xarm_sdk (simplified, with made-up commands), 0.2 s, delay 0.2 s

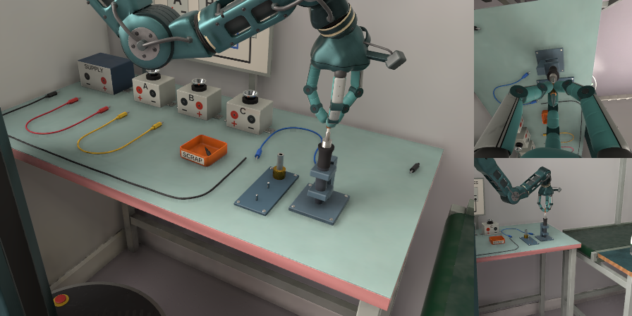R 579 -131 997, 0 0 -100, -96 -29 0, 4, tips 0 -9 151, 9 5 152, -11 6 152. Camera 329 -806 1320, 11 86 -51, 99 -12 2
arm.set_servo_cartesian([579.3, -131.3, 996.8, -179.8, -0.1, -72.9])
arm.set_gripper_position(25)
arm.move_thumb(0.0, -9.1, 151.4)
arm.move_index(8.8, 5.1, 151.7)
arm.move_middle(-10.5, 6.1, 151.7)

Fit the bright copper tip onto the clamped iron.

arm.set_servo_cartesian([579.2, -131.3, 999.8, -179.9, -0.1, -72.9])
arm.set_gripper_position(40)
arm.move_thumb(0.0, -10.2, 151.5)
arm.move_index(10.2, 6.3, 151.7)
arm.move_middle(-11.7, 7.2, 151.9)
